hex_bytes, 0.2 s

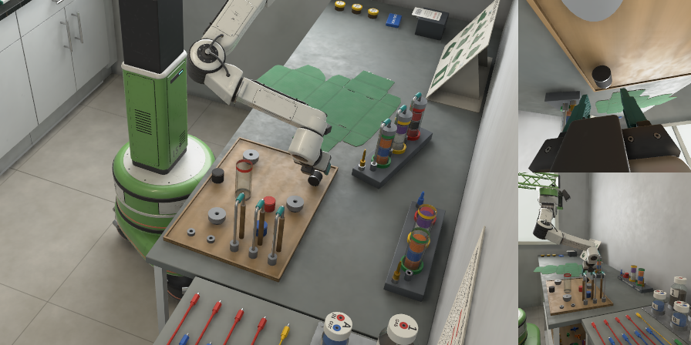R 238 1241 1486, 26 78 57, -91 0 41, 56. Base. Camera 2121, 4 65 76, 100 -6 0

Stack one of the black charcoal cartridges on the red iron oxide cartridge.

84B7FF85F7EE7FE7EA667800800800
